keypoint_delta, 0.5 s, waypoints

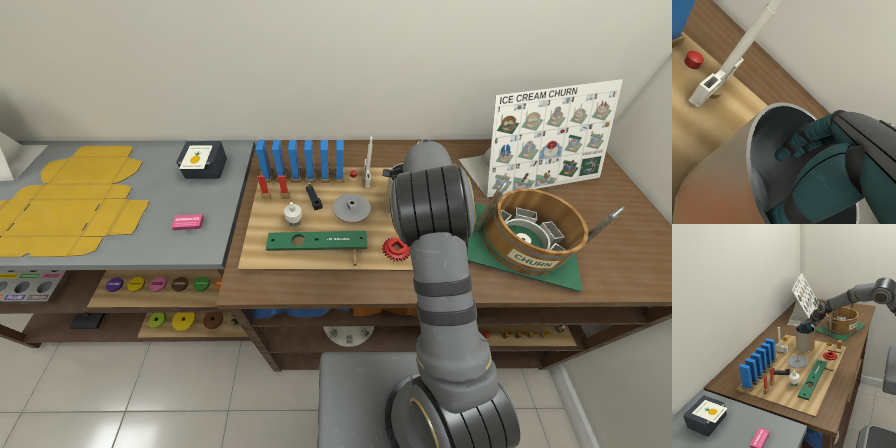R 197 599 606, -1 100 1, 17 -1 99, 67, tips 8 -1 105, 18 68 106, 4 87 108. Base. Head 0 52. Camera 1542, 0 79 61, 100 0 0

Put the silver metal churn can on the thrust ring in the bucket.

R499477501500500485505501513t503473489i500500500m500519492 B500500500 E499500
